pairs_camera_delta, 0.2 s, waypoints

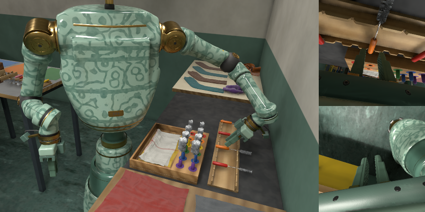R -380 236 856, -3 95 31, -19 -31 93, 15. L 306 159 1055, -59 63 50, -33 38 -86, 26. Base. Camera 646, 5 -90 -43

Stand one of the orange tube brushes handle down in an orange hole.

R: position x=+0 y=+0 z=+0 | L: position x=-1 y=+12 z=+6 rotation rx=+0.7 ry=-0.6 rz=-0.3 | base forward=+0 left=+0 turn_left=+0.0
